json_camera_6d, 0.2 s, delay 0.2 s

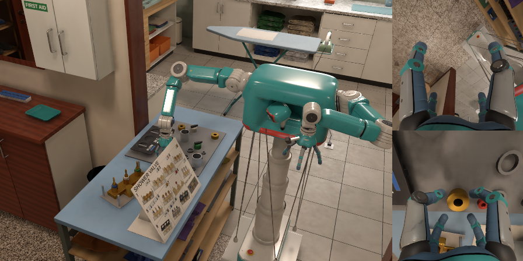R -168 135 2133, -3 83 55, 40 52 -76, 59, tips 0 -36 123, 36 0 123, 0 36 123, -36 0 123. L 438 111 1582, -2 83 55, -92 -24 32, 126, tips 0 73 123, 73 0 123, 0 -73 123, -73 0 123. Base. Camera 1348, 2 -83 -55
{"right": {"position": [-0.168, 0.135, 2.133], "rotation": [0.915, -0.196, 0.352, 0.402, 0.516, -0.756], "gripper": 0.059, "thumb": [0.000, -0.036, 0.123], "index": [0.036, 0.000, 0.123], "middle": [0.000, 0.036, 0.123], "ring": [-0.036, 0.000, 0.123]}, "left": {"position": [0.438, 0.111, 1.582], "rotation": [-0.402, 0.500, -0.767, -0.915, -0.238, 0.325], "gripper": 0.126, "thumb": [0.000, 0.073, 0.123], "index": [0.073, 0.000, 0.123], "middle": [0.000, -0.073, 0.123], "ring": [-0.073, 0.000, 0.123]}, "base": [0.000, 0.000, 0.000]}

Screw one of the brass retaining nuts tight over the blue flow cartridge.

{"right": {"position": [-0.167, 0.156, 2.145], "rotation": [0.915, -0.196, 0.352, 0.402, 0.516, -0.757], "gripper": 0.059, "thumb": [0.000, -0.036, 0.123], "index": [0.036, 0.000, 0.123], "middle": [0.000, 0.036, 0.123], "ring": [-0.036, 0.000, 0.123]}, "left": {"position": [0.438, 0.111, 1.582], "rotation": [-0.402, 0.501, -0.766, -0.915, -0.238, 0.325], "gripper": 0.126, "thumb": [0.000, 0.073, 0.123], "index": [0.073, 0.000, 0.123], "middle": [0.000, -0.073, 0.123], "ring": [-0.073, 0.000, 0.123]}, "base": [0.000, 0.000, 0.000]}
